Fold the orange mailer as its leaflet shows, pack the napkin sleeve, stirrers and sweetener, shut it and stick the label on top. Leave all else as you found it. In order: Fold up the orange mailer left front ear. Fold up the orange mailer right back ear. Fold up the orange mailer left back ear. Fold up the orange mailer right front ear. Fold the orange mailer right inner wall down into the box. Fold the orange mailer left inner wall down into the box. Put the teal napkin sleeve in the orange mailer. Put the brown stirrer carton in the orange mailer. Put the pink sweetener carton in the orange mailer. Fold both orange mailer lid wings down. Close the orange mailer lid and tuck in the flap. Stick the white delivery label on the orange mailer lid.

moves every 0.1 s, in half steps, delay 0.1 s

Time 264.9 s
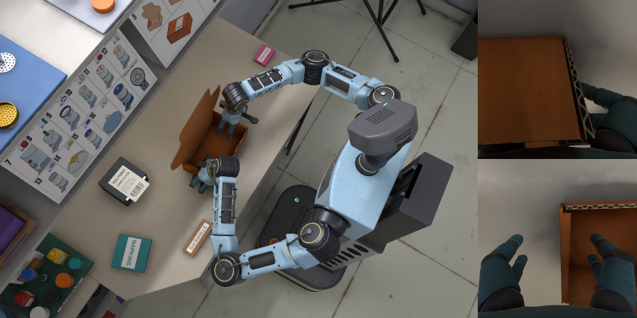C569 R508859420499600505452504412099t518442631i519556632m481558631r481442631e576819452 L481868372461591516454496412033t519525612i519476612m481482612r481524611e507828287

R525406544e517414541 L504420498
R537436577498502498500e545440551 L500394498
R549470604e563470554 L499382492498498498500
R556494620e578488555 L486392471498496494500
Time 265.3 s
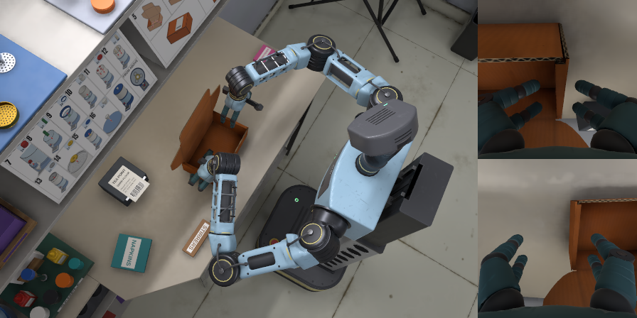C569 R511845427499600505452504412100t518442631i519558631m481558631r481442631e577806458 L481856371461591516454496412044t519530614i519470614m481470614r481530614e505825288

R560506628498502498500 L468416440497490488500
R559510630498504498500 L448448408495488484500
R559510630 L433476387493484480500
R559510630 L422496378493484480500
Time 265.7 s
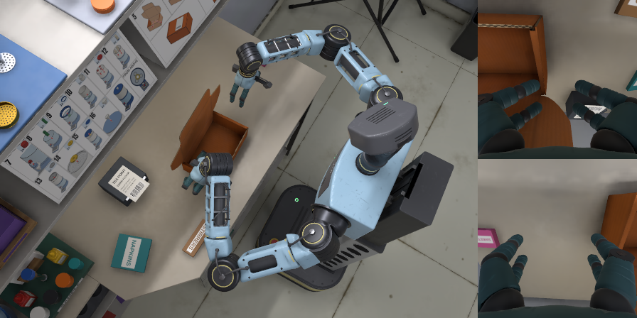C569 R519845447500600503451503413100t518442631i519558631m481558631r481442631e590804467 L476843362466593513458498409044t519530614i519470614m481470614r481530614e504819285

R559514630500502498500 L416506378493482478500
R561516630500504498500 L410512382493482478500
R559514632 L405516387493480478500
R560512628500502500500 L401520391493480478500
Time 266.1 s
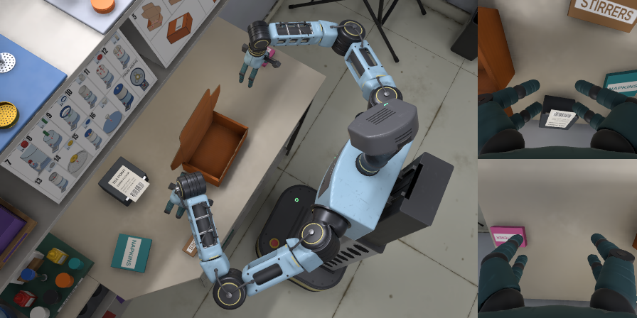C569 R527847468500600503450502413100t518442631i519558631m481558631r481442631e602804472 L463844343478597508466500406044t519530614i519470614m481470614r481530614e507815273

R558508624500502500500 L397524393493480478500
R552514614500502500500e538492507 L395524393493480478500
R545526599e528496504 L395522395493482478500
R535532575e514498503 L397518397493484480500
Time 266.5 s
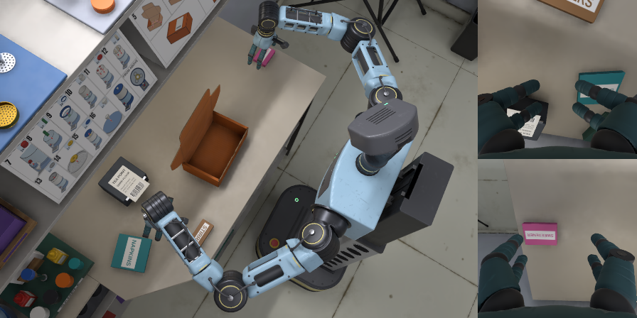C569 R535850488500600502449502414100t518442631i519558631m481558631r481442631e610804474 L447848325490599504476502403044t519530614i519470614m481470614r481530614e507813272

R523524546 L402516401493486483500
R513512521 L412522410495490490500
L425534421
L444538440
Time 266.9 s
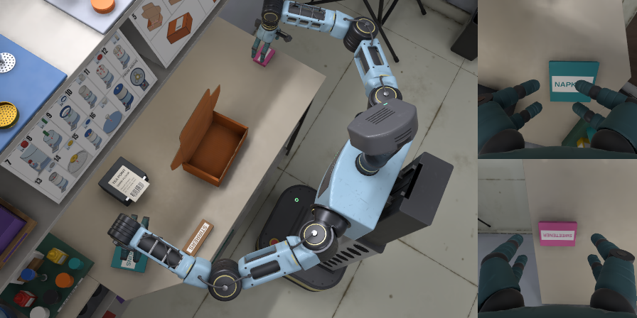C569 R538853496500600502449502414100t518442631i519558631m481558631r481442631e612803474 L432851310500600502483502401044t519530614i519470614m481470614r481530614e503810279

L466528462
L485514483
hold
L502500500498500502500
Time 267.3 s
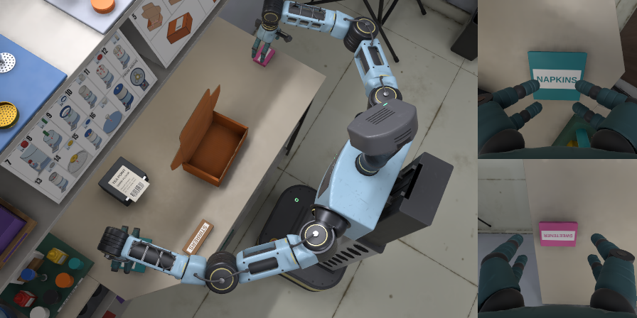C569 R538853496500600502449502414100t518442631i519558631m481558631r481442631e613803474 L427855303500600501484501401044t519530614i519470614m481470614r481530614e501808284

L502500500
hold
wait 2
Lt500503502i500497502m500496502r500503502
Lt500518510i500481510m500481510r500519510
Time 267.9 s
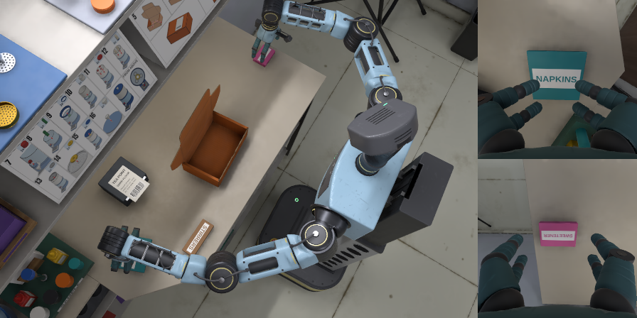C569 R538853495500600502449502414100t518442631i519558631m481558631r481442631e613803474 L426856303500600501484500401044t519530614i519470614m481470614r481530614e501808284

Lt500538510i500457509m500457509r500543509
Lt500553499i500447500m500447500r500553500
Lt500542491i500457492m500456492r500543492
Lt500523490
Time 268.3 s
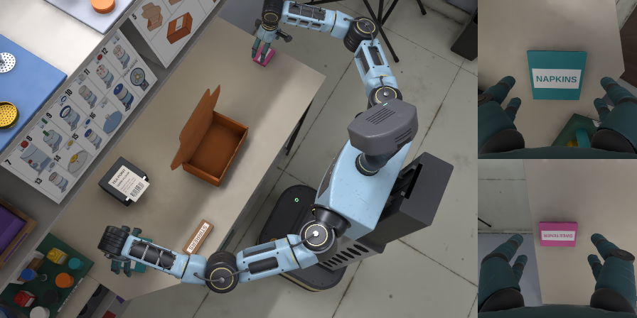C569 R538853495500600502449502414100t518442631i519558631m481558631r481442631e613803475 L426856303500600501484500401112t518578623i519424623m481426624r481575623e501808284

Lt500510493i500487491m500486491r500513491
Li500494495r500507495
hold
Rt500498500i500503500m500502500r500498500
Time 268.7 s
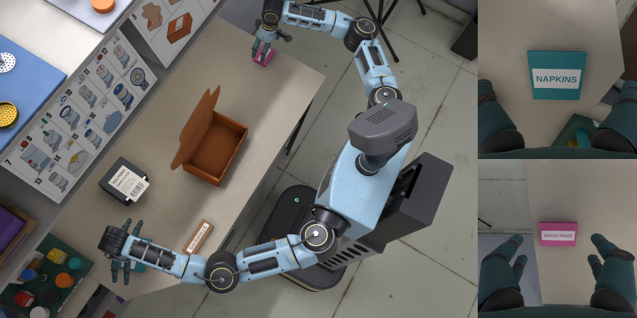C569 R538853495500600502449502414100t518442631i519558631m481558631r481442631e613803475 L426856303500600501484500401112t518593614i519407614m481407614r481593614e501808284

Rt500488497i500512497m500512497r500488497
Rt500476490i500525490m500525490r500476490
Rt500470484i500531484m500531484r500469484
Rt500476485i500526484m500525484r500474484
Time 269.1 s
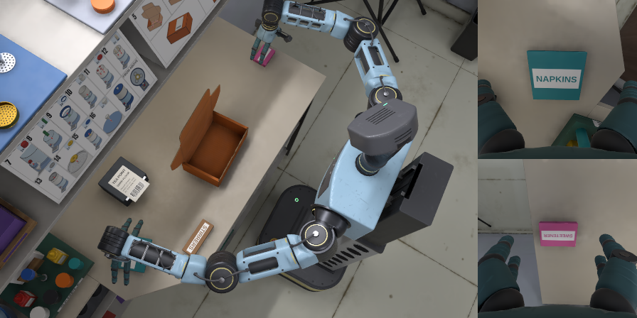C569 R538853495500600502449502414112t518424625i519574627m481574626r481426626e613803474 L426856303500600501484500401112t518594613i519406613m481406613r481595613e501808284

Rm500515489
hold
Rr500498498
hold
R502506498t500514509i500487509m500487509r500513509 L502508500t500487509i500513509m500513509r500486509
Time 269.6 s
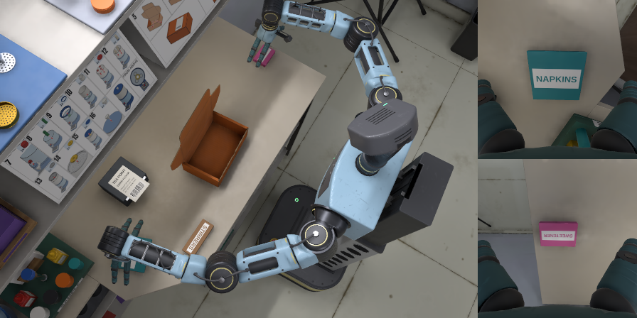C569 R538853495500600502449502414112t518405613i519594613m481593614r481406613e613803474 L426856303500600501484500401112t518594613i519406613m481406613r481595613e501808284

R502518498498502500500i500487509m500487509 L502522504498502500500
R502528498496502500500i500489506m500487508r500513508 L502542504t500487508i500513508m500513508
R502534498496502502500t500511507i500491505m500490506r500511507 L502556504t500491505i500511506m500511506r500490506
R504542498496502502500t500512507i500491505m500491505r500510506 L502558502t500500499i500502501m500502501r500498502
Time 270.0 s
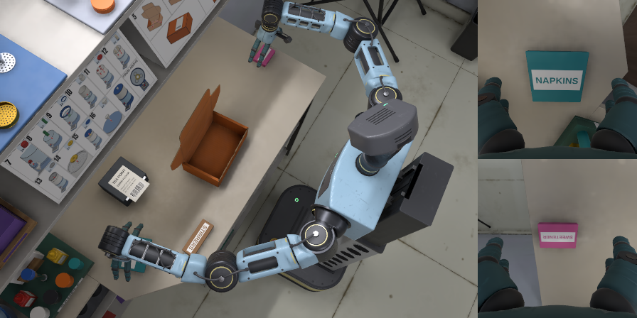C569 R539856495501600501448502414112t518419621i519583621m481582622r481417621e612804474 L426858304500600500483500401112t518581622i519417621m481418621r481582621e501809285

R504552498t500512508i500489507m500487508r500513508 L502552500t500497502i500505503m500504503r500497502
R504556498t500512505i500487507m500488506r500513506 L502540498r500497502
R502554498t500511503i500488505m500488504r500513504 Lt500494504i500508504m500508504r500491504
R502540498t500504501i500489503m500495502r500505502 Lt500499500i500502501m500503501r500496502
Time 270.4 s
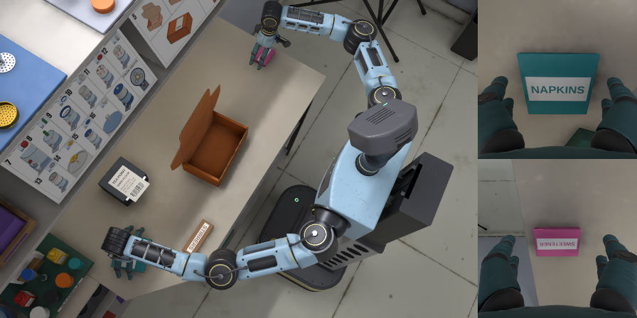C569 R539863495500600500448500415112t518433630i519571628m481569629r481431629e613807474 L426867304500600500483500401112t518577625i519423625m481423625r481578624e501812286

Rt500503500m500494501r500505501 Lt500500501m500501500r500499500
Rt500504501i500493502m500494502r500506502 Lt500501499m500498499
R502502498t500502500i500498500m500497500r500503500
Rt500503501i500494501m500496501r500505501 Li500499500r500501500
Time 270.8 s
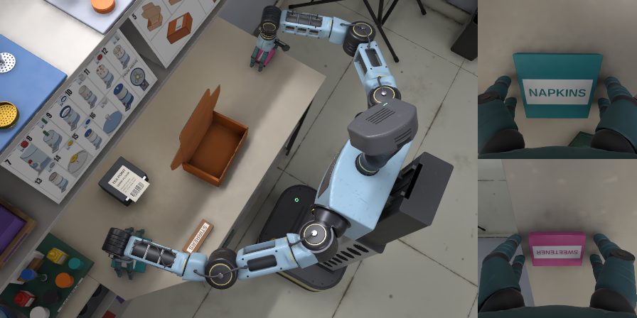C569 R539868495500600500448500415105t518440631i519560631m481561632r481439632e613808474 L426869304500600500483500401112t518575626i519426626m481426626r481574626e501813287

Rt500499499i500501499m500502499r500498499 L504498500
Rm500501499r500499499
Lt500500501
Ri500501500
Lt500491505i500512505m500511505r500488505
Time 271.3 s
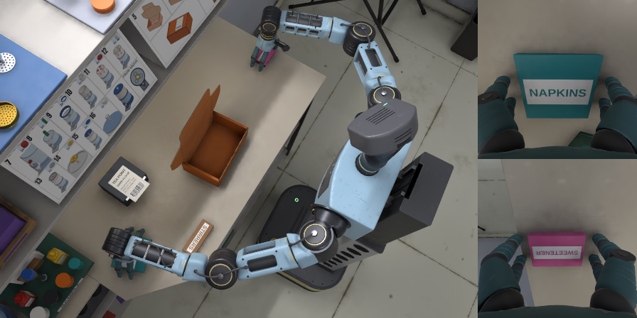C569 R539868495500600500448500415103t518440631i519560631m481560631r481440631e613808474 L426869304500600500483500401112t518575626i519425626m481425626r481575626e501813286

Lt500487505
Lt500488504i500511504
Lt500491502i500509502m500510502r500491502
Lt500496501i500506502m500507502r500493502
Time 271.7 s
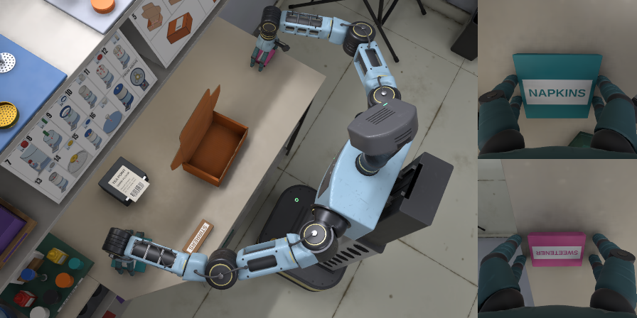C569 R539868495500600500448500415104t518440631i519560631m481560631r481440631e613808474 L426869304500600500483500401110t518563631i519436630m481435630r481564630e501813286

Lt500494502i500511503m500511503r500489503
Lt500493502i500513503m500512503r500488503
Lt500493502i500512503
hold
Lm500510503
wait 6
L506488500
L508464503
L523444516500502500500
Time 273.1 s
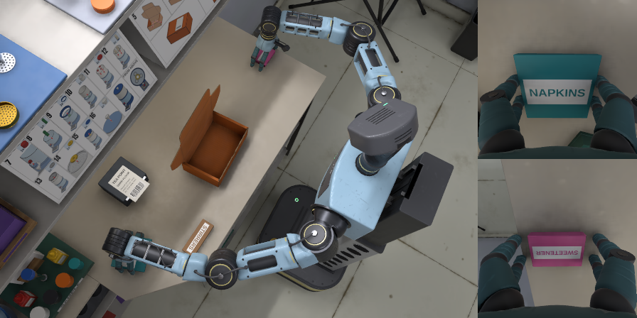C569 R539868495500600500448500415104t518440631i519560631m481560631r481440631e613808474 L426868304500600500483500401105t518561631i519439631m481439632r481561631e501813286

L548434533500506500500
L575438553500510500500e515500449
L597450571500512498500
L611460582500512498500
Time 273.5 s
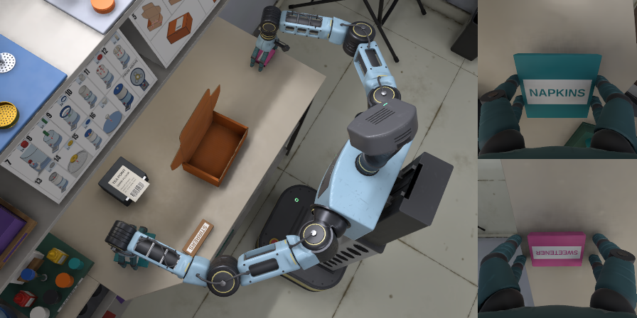C569 R539868495500600500448500415104t518440631i519560631m481560631r481440631e613808474 L431859309499600499481499402105t518561631i519439631m481439632r481561631e503812280

L616466588502514498500
L616466590502514498500
L616464590502514498500
L614460592500514496500e495498508
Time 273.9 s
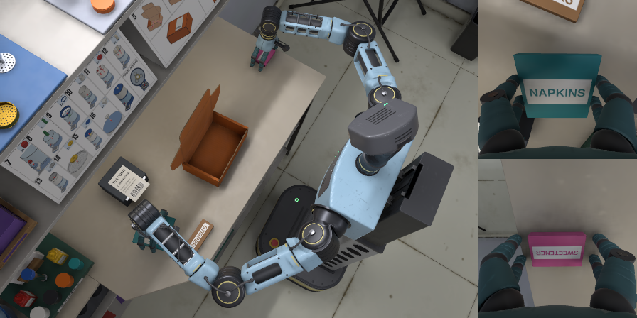C569 R539868495500600500448500415104t518440631i519560631m481560631r481440631e613808474 L448853322499600499474499403105t518561631i519439631m481439632r481561631e506814274

L614460592500514496500e489482513
L614462592500514496500e482472523
L614466594502514498500e480470531
L612472598502514498500e477470541
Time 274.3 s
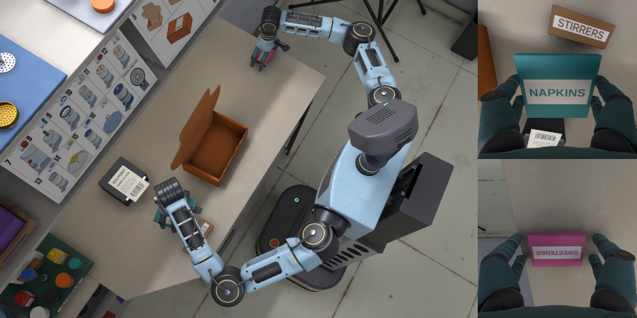C569 R539868495500600500448500415104t518440631i519560631m481560631r481440631e612808474 L464847337499600499467499405105t518561631i519439631m481439632r481561631e505812275

L607478601502514498500e474472558
L599484609500514498500e473474572
L590488618500514498500e474478592
L578490625500512498500e475468607
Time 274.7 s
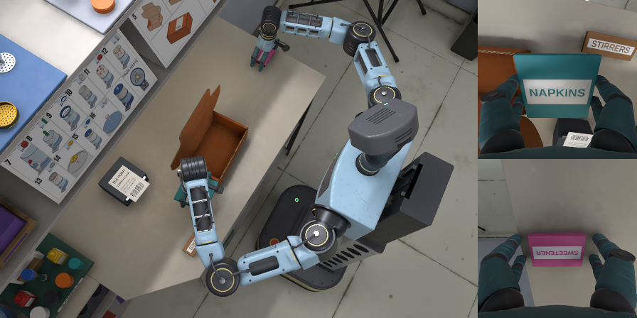C569 R539868495500600500448500415104t518440631i519560631m481560631r481440631e612808474 L480844353499600499461499408105t518561631i519439631m481439632r481561631e501808282

L563492631502510498500e482474617
L550496628502508498500e492482624
L538500621e500488616
L531510612502504500500e508498613
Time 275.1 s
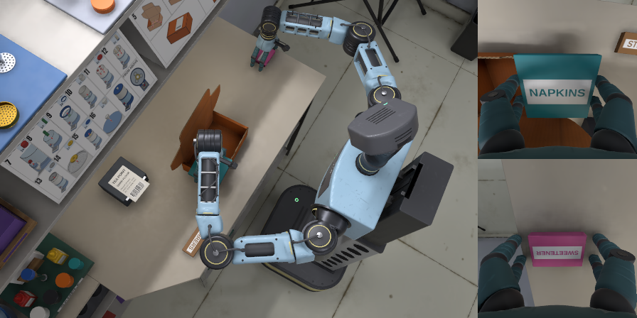C569 R539868495500600500448500415104t518440631i519560631m481560631r481440631e613808474 L490843374500600499455499411105t518561631i519439631m481439632r481561631e497804299

L525522606e515504603
L518526585t500493502m500509502e516508583
L510520553e512506555
L504510524e506502526
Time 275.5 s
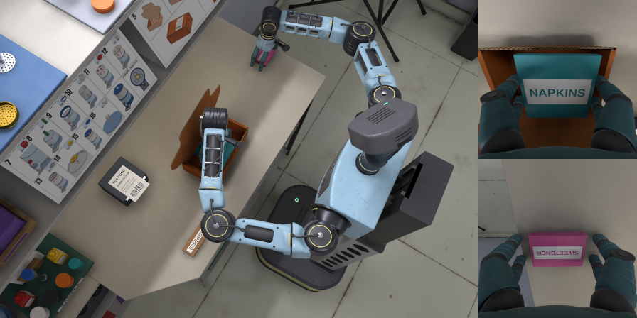C569 R539868495500600500448500415104t518440631i519560631m481560631r481440631e613808474 L494845391500600499454499411105t518561631i519439631m481439632r481561631e499804316

hold
hold
hold
hold
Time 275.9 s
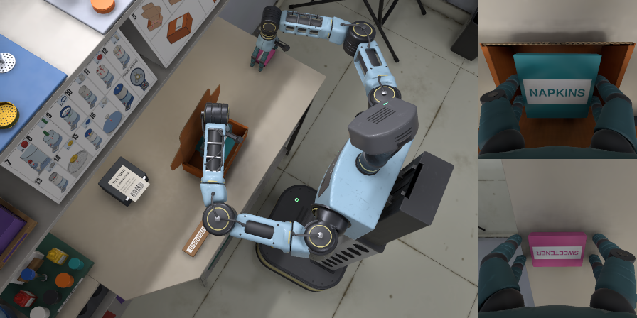C569 R539868495500600500448500415104t518440631i519560631m481560631r481440631e613808474 L494847394500600500454500411105t518561631i519439631m481439631r481561631e499804319

hold
hold
L502498494
hold
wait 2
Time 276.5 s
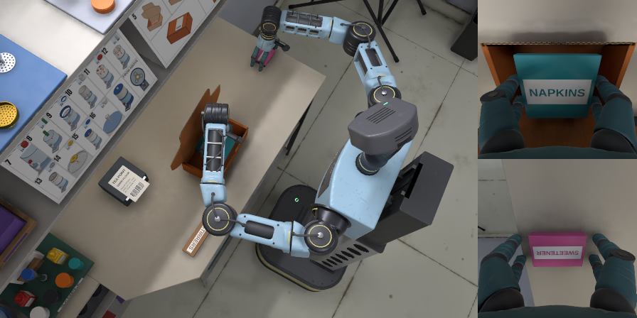C569 R539868495500600500448500415104t518440631i519560631m481560631r481440631e613808474 L494847394500600500454500411105t518561631i519439631m481439631r481561631e499804319

hold
L494516500500498500500
L486536501500496500500
L486562501
L492576499
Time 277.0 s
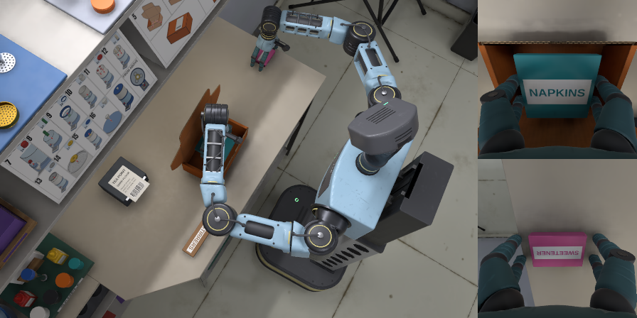C569 R539868495500600500448500415104t518440631i519560631m481560631r481440631e613808474 L494849394500600500454500411105t518561631i519439631m481439631r481561631e499805319

L498584500
L500582498
L500570496
L502552496
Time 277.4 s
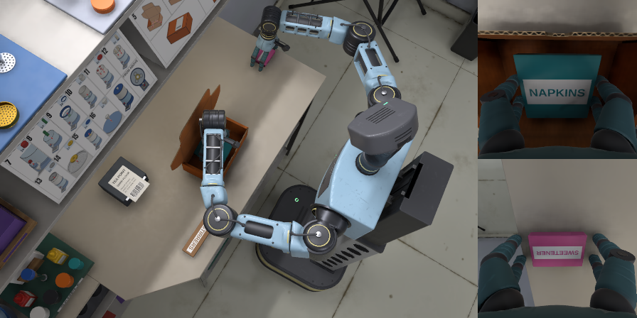C569 R539868495500600500448500415104t518440631i519560631m481560631r481440631e613808474 L492861395500600499455500411105t518561631i519439631m481439631r481561631e500810319

L502530496
hold
L500504498
hold
